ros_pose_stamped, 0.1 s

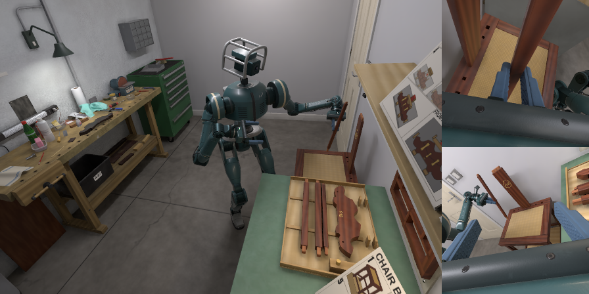R 396 -86 1086, 16 96 -23, 89 -24 -39, 110. L 251 535 870, 64 -45 -62, -49 -86 13, 17. Base. Camera 1391 -541 1713, -82 20 -54, 30 95 -10
right_pose: {position: {x: 0.3964, y: -0.0858, z: 1.0856}, orientation: {x: -0.688, y: -0.374, z: -0.384, w: 0.490}}
right_gripper: {position: 0.1100}
left_pose: {position: {x: 0.2509, y: 0.5353, z: 0.8705}, orientation: {x: 0.877, y: -0.205, z: 0.401, w: 0.166}}
left_gripper: {position: 0.0172}
base: {forward: 0.0000, left: 0.0000, turn_left: 0.000}

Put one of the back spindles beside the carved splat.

right_pose: {position: {x: 0.3964, y: -0.0858, z: 1.0854}, orientation: {x: -0.688, y: -0.374, z: -0.383, w: 0.490}}
left_pose: {position: {x: 0.2767, y: 0.5583, z: 0.8665}, orientation: {x: 0.842, y: -0.248, z: 0.451, w: 0.160}}
left_gripper: {position: 0.0000}
base: {forward: -0.0001, left: 0.0000, turn_left: 0.000}
